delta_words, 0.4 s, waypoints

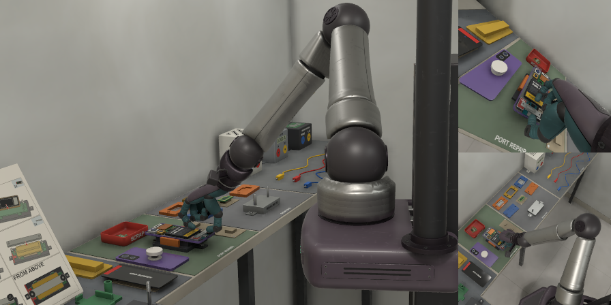R -91 600 1669, -3 100 2, -87 -4 50, 17, tips 17 25 107, 18 70 109, 6 43 67, -9 40 59, -22 41 53. Camera 638, -1 24 97, 100 4 0

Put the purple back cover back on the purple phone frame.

R left 1 up 28 open 20t498486506i498513505m500500507r500500506l501498504
